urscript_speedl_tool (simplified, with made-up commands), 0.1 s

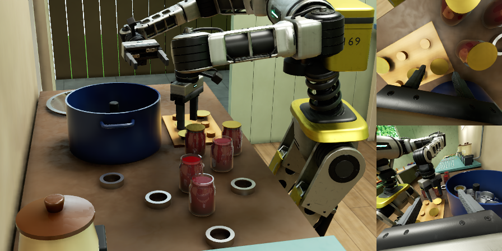R -113 445 1576, 38 17 -91, -92 0 -39, 88. L -2 570 1423, 0 100 0, -47 0 -88, 65. Base. Camera 637, 0 38 92, 100 0 0

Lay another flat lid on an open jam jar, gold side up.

right: speedl(in_tool([0.000, 0.000, 0.000, 0.00, 0.00, 0.00]), a=5)
right: rq_move(50)
left: speedl(in_tool([0.000, -0.001, 0.042, 0.00, 0.00, 0.00]), a=5)
left: rq_move(104)
set_base([0.000, 0.000, 0.00])
